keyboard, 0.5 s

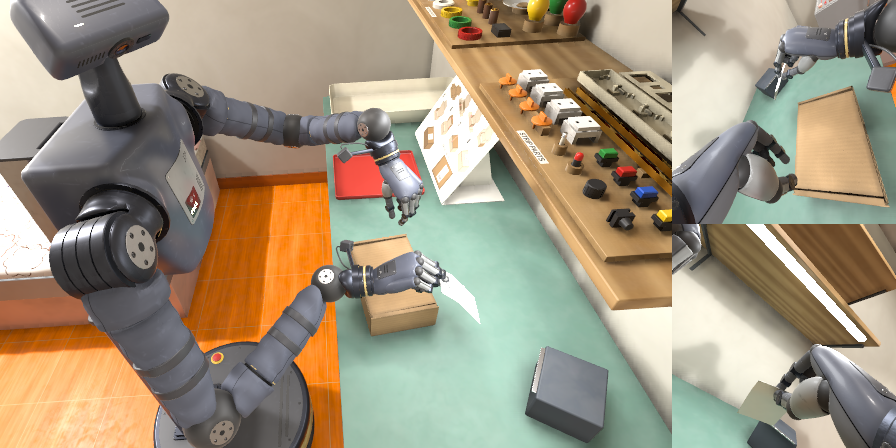R 181 639 519, 86 50 -4, 50 -87 -2, 0, tips 16 42 124, 17 53 125, 7 44 64, -10 41 57, -22 41 51. L 117 651 724, 0 100 0, -62 0 79, 7, tips 15 -31 125, 16 -62 125, 6 -44 74, -10 -40 66, -22 -39 59. Base. Camera 1664, -3 68 74, 100 4 0

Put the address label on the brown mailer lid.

R> a82 f5 w75 q14 ring 0 2 -1 L> x1
